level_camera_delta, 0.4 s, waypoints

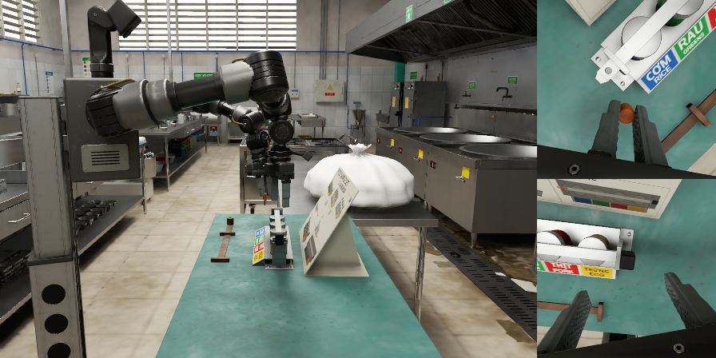R 36 322 1321, 0 100 0, 34 0 -94, 80. L -13 394 1727, 13 97 -22, -84 -1 -54, 15. Base. Camera 543, 0 19 98, 100 0 0

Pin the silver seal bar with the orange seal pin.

R500500500 L546501483500505499485 B500500500
